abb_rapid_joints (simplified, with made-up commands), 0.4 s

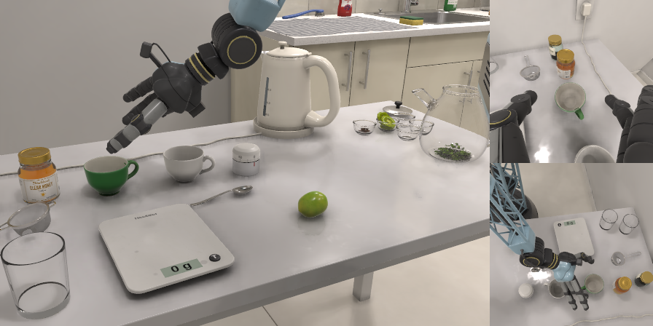R joints -60 58 15 99 -63 -27 109, 189 840 887, -31 72 -61, 92 40 0, 128, tips 0 -76 176, 30 122 159, 0 75 179, -30 124 157. Torso joints 575. Camera -569 316 1202, 86 31 -40, 34 -94 1
MoveAbsJ [-59.9,57.6,15.4,98.6,-63.3,-27.0,109.4], v10, fine, tool0;
g_MoveTo 127.6;
Set_thumb [0.0,-76.3,176.1];
Set_index [30.3,122.4,159.1];
Set_middle [0.0,74.6,178.6];
Set_ring [-30.3,124.3,157.2];
Set_torso [575.1];

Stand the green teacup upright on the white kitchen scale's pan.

MoveAbsJ [-61.3,61.4,15.7,94.4,-62.4,-25.4,109.2], v100, fine, tool0;
g_MoveTo 128.6;
Set_thumb [0.0,-76.6,176.3];
Set_index [30.3,124.4,157.1];
Set_middle [0.0,75.1,178.6];
